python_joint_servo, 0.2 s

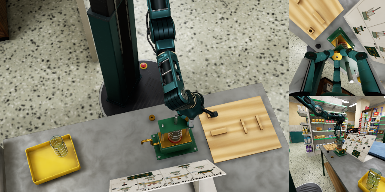R joints 56 44 45 37 -103 72, 415 -376 224, -1 -1 -100, -55 -84 1, 21, tips 0 -18 151, 16 9 151, -17 10 151. Torso joints 841. Base. Camera 599 -1050 1668, -23 42 -88, 90 42 -4
arm.servo_j([0.971, 0.771, 0.782, 0.650, -1.800, 1.255])
arm.gripper.move(0.021)
arm.move_thumb(0.000, -0.018, 0.151)
arm.move_index(0.016, 0.009, 0.151)
arm.move_middle(-0.017, 0.010, 0.151)
torso.move(0.841)
base.move(0.000, 0.000, 0.000)

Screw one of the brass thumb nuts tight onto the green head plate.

arm.servo_j([0.982, 0.621, 1.074, 0.692, -1.620, 1.702])
arm.gripper.move(0.006)
arm.move_thumb(0.000, -0.007, 0.146)
arm.move_index(-0.001, -0.001, 0.141)
arm.move_middle(0.000, 0.000, 0.142)
